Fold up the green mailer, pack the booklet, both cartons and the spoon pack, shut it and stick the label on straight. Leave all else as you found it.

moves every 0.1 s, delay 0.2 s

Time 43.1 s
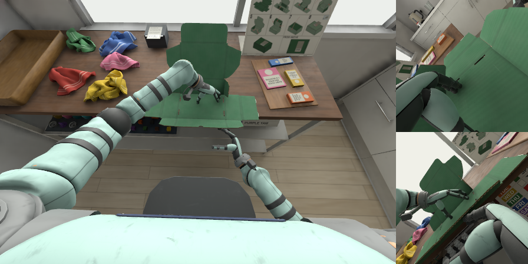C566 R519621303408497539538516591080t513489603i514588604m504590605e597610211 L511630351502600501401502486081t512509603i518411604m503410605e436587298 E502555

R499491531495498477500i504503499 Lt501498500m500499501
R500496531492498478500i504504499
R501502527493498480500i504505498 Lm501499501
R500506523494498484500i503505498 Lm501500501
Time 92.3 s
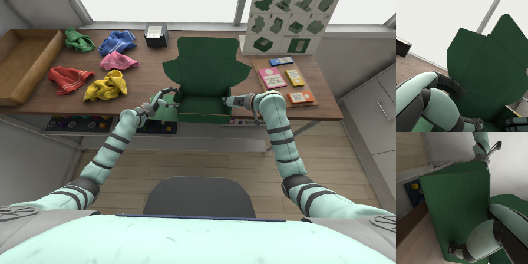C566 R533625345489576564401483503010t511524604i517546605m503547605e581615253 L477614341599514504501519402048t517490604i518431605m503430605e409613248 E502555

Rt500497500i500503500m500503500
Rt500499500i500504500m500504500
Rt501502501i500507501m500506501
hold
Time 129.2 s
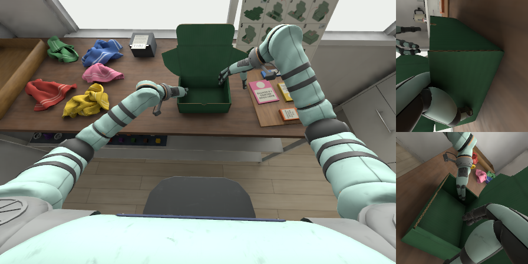C566 R534603349500600500404500526080t513490603i518589604m503590605e590586286 L477626358495575566401506485004t512467603i514451603m503449604e405597275 E502555

B515490500
hold
hold
hold
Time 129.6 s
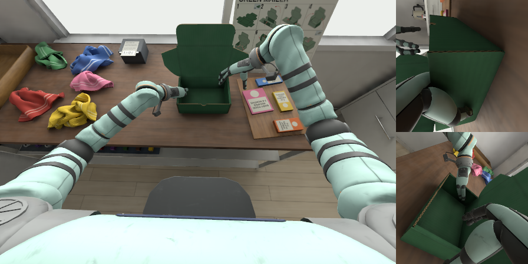C566 R533603349500600500404500526080t513490603i518589604m503590605e589586286 L477625357495575566401506485004t511467603i514451603m503449604e404597274 E502555

hold
Lt502480490i503514494m500505498
Lt503479490
Lt503476488i502516494m500506498
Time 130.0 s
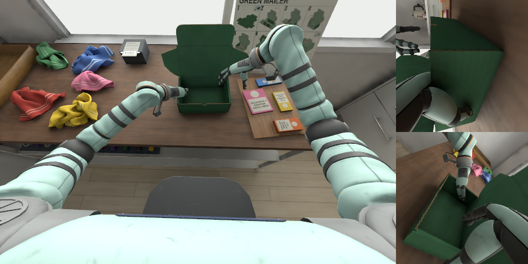C566 R534603350500600500404500526080t513490603i518589604m503590605e590586287 L477626358495575566401506485004t511467603i514451603m503449604e406598276 E502555

Lt503473486m500508497
Li498514494
Lt503472485m501509496
L500498499500500500500
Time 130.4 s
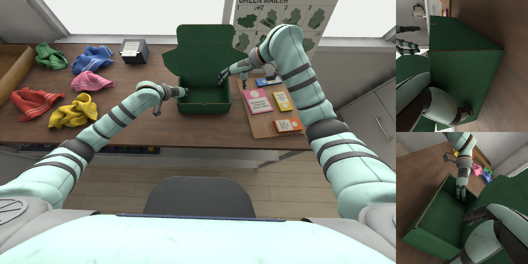C566 R534603349500600500404500526080t513490603i518589604m503590605e590586287 L477626358495575566401507485004t513467603i522452604m503449604e406598275 E502555

hold
Li497515493 E490493
E465475
E436455
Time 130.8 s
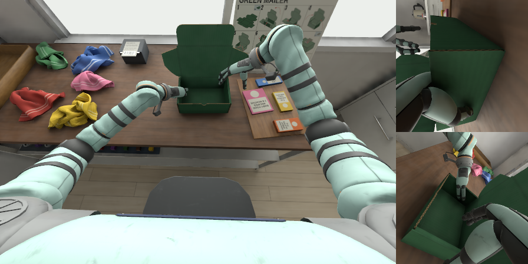C566 R534603349500600500403500526080t513490603i518589604m503590605e590586287 L477626358495575566401507484004t513467603i520452604m504449604e406598275 E502555

Li498517492 E418442
E422445
E446462
Lt506472485i501518491
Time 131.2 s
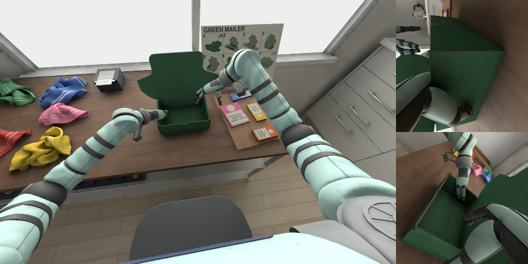C553 R497606351500600500400500496080t513490603i518589604m503590605e570589308 L441629342475575561411507456004t511467603i516451604m503449604e397601241 E484543

hold
hold
hold
hold
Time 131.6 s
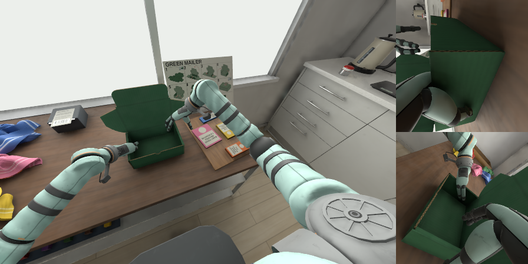C549 R486608349500600500401500487080t513490603i518589604m503590605e562591313 L431630335469575559415507447004t512467603i517452604m503449604e397602231 E478539

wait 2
Lt505476489i500515494m500507498
Lt504480491i500512495m500506498
Li499511495
Li498511495
Lt504480491
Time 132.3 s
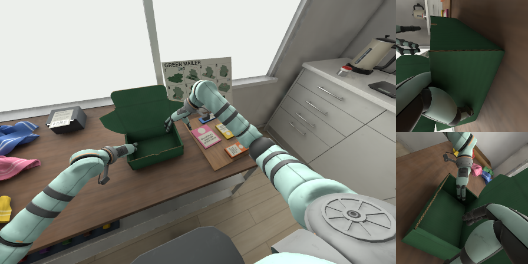C549 R486608349500600500401500487080t513490603i518589604m503590605e562591313 L431630335469575559415507447005t513467604i519452604m503449605e397603230 E478539

hold
hold
hold
hold
hold
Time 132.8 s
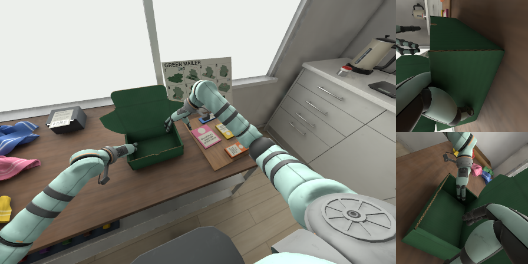C549 R486608349500600500401500487080t513490603i518589604m503590605e562591313 L431630335469575559415507447005t513467604i519452604m503449605e397603230 E478539

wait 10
Lt505480491i497512495
hold
Lt505478490i498513494m500507497
Lt506475488i500515493m500508496
Lt506473486i500517492m501509496
Lt506471485i499518492
hold
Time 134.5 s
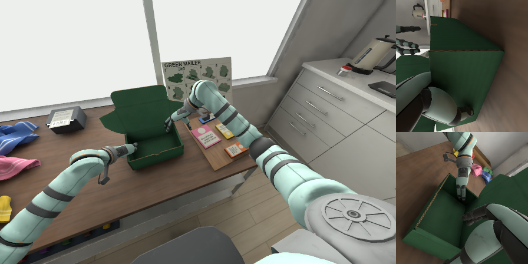C549 R486608349500600500401500487080t513490603i518589604m503590605e562591313 L431630335469575559415506447005t513467604i519452604m503449604e397602230 E478539

hold
hold
L500499500
hold
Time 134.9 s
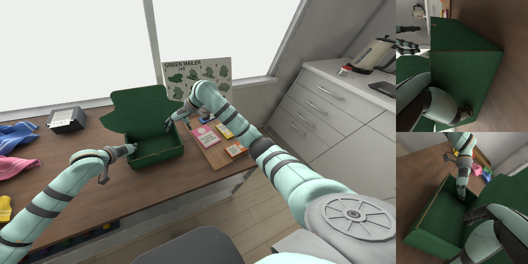C549 R486608349500600500401500487080t513490603i518589604m503590605e562591313 L431630335469575559415506447004t512467604i514452604m504449604e397602230 E478539

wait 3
Lt504483493i502510496m500505498
Lt500498500i500501500m500501500
L500498499t500501500i499499500m500499500
Lt500501500i499498500m500498500
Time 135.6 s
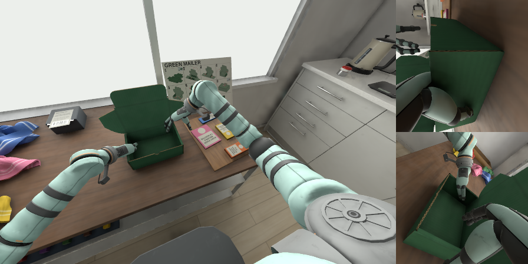C549 R486608349500600500401500487080t513490603i518589604m503590605e562591313 L431630335469575558415506447005t512468604i515452604m504449605e397602231 E478539

Lt500501500i499498500m500498500
Lt500502500i500498500m500497500
L501498499t500510499i500492500m500492500
Lt501513499i500491500m500491500
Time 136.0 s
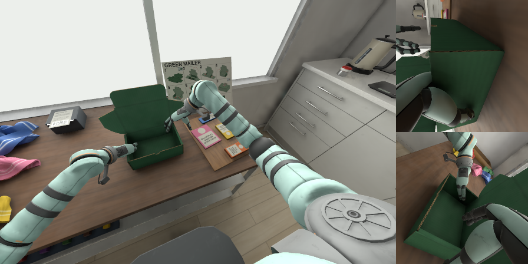C549 R486608349500600500401500487080t513490603i518589604m503590605e562591313 L430630335469575559415507447011t512471605i514449605m504447605e397602230 E478539

Lt501510500i502493501m500495501
Lt501505500m500498500
Li503498500
Li502499500
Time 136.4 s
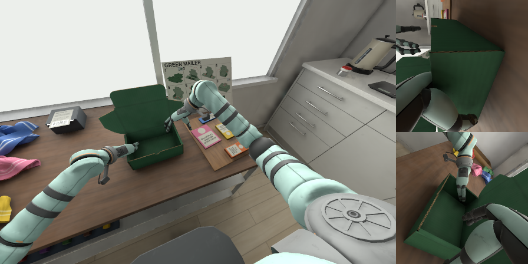C549 R486608349500600500401500487080t513490603i518589604m503590605e562591313 L431630335469575559415507447030t513482604i515441605m503439605e397603230 E478539

R511500501500497500500 L500497499
R533503506500491500500 L500494499
R549507511500485501500 L501486499
R551512516499482501500 L501473500
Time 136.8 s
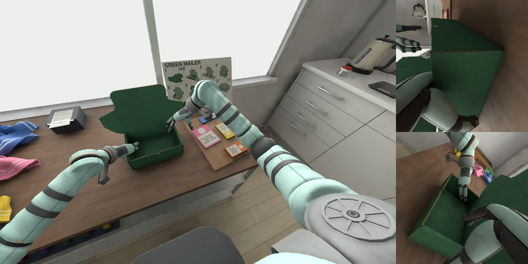C549 R493609350500600500402500480080t513490603i518589604m503590605e567590313 L431629335469575559415507447031t513482604i517439605m503439605e397602230 E478539

R548517521499480501500e506494502 L501464500
R544522524499478502500 L500461499
R535527521499481502500 L496466499500498495500
R521531512500489501500 L491479500499493483500
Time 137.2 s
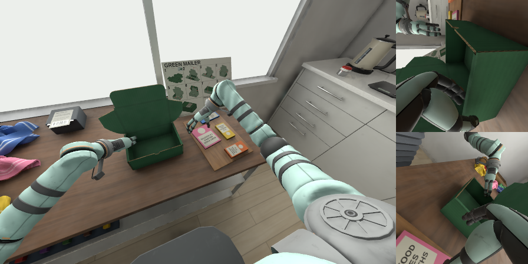C549 R513617359497600498412496452080t513490603i518589604m503590605e571588314 L430616335469575559415507447031t513482604i517439605m503439605e393597233 E478539

R509528504500495499500 L486488500499489475500
R503513500 L484491499499488473500
R500501499501499499500 L484491499499488472500e503510489
L485492499499488472500
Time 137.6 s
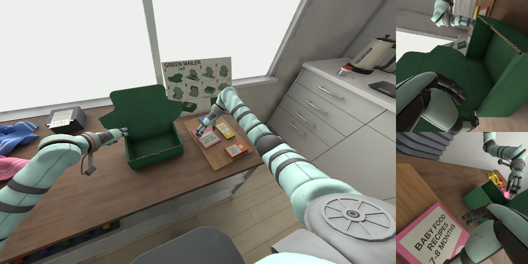C549 R519628363496600497418495443080t513490603i518589604m503590605e568588314 L425609335490584554433535434031t513482604i517439605m503439605e391597230 E478539

L485493499499488473500
L485492500499488473500
L485493499499488472500
L485493499500488473500
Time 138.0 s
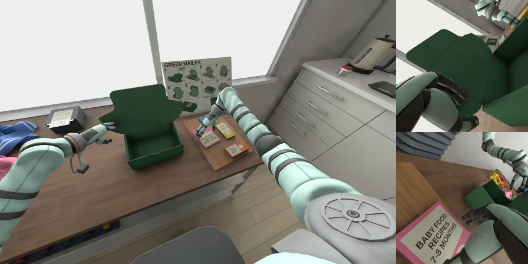C549 R519628363497600497418496442080t513490603i518589604m503590605e568588314 L419606335517583553466555424031t513482604i517439605m503439605e393601225 E478539

L485493499500487473500
L485494499499487473500
L486494499499488473500
L486493499499488473500e514513497
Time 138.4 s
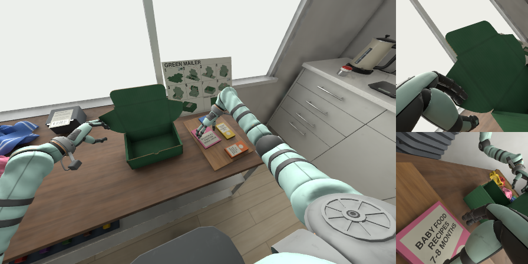C549 R519628363497600497418496442080t513490603i518589604m503590605e568588314 L414603335537574557502561420031t513482604i517439605m503439605e396605221 E478539

L486494498499488472500e517514498
L487494498499488472500
L487494498499488473500
L487494499499488473500
